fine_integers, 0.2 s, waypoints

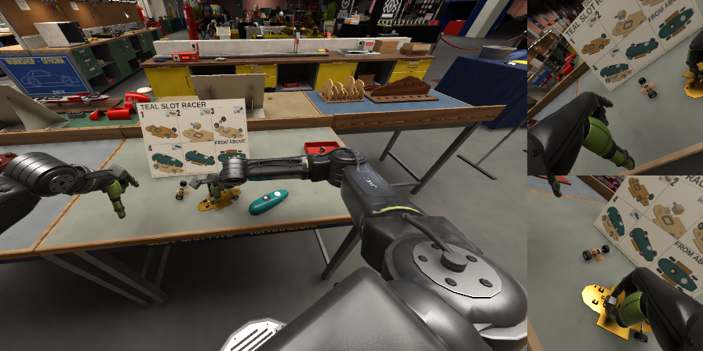R 544 -93 20, 0 22 -98, 100 4 1, 6, tips 16 32 124, 16 62 124, 7 45 63, -10 43 56, -22 42 51. L 588 137 116, 0 1 -100, -94 34 0, 71, tips 15 12 123, 15 -105 124, 6 -43 74, -10 -40 66, -22 -39 59. Base. Head -30 43. Camera 92 -42 529, 63 -37 -69, -50 -86 0
54384,-9265,1993,-20692,-21469,-2392,633,1598,3211,12386,1577,6223,12445,690,4466,6287,-1037,4261,5615,-2202,4182,5134,58830,13700,11627,-18042,25616,89,7148,1474,1218,12296,1507,-10522,12384,570,-4337,7428,-982,-4021,6598,-2156,-3868,5889,0,0,0,-5282,7561

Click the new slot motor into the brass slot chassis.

54169,-9539,3995,-20670,-21454,-2302,3843,1577,593,12395,1572,8776,12549,690,4316,6887,-1029,4111,5924,-2152,4032,5334,58895,13649,11608,-18041,25615,108,7148,1531,1152,12285,1549,-10571,12357,572,-4343,7373,-987,-4032,6600,-2111,-3862,5857,-3,14,10,-5274,7561
